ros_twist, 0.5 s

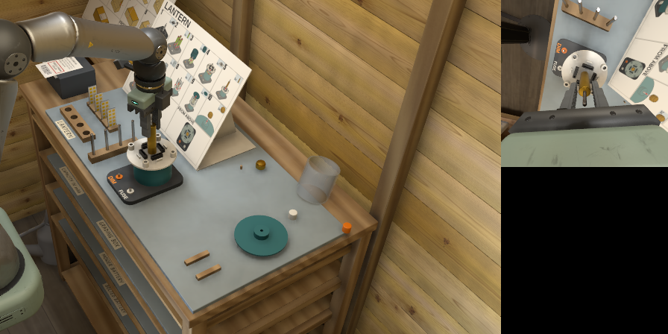R 485 69 174, 0 0 -100, 91 42 0, 28. Camera -62 -975 1100, 48 58 -66, 81 -58 8

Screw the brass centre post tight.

twist: {linear: {x: 0.000, y: 0.000, z: 0.000}, angular: {x: 0.00, y: -0.01, z: 1.84}}
gripper: {position: 0.014}
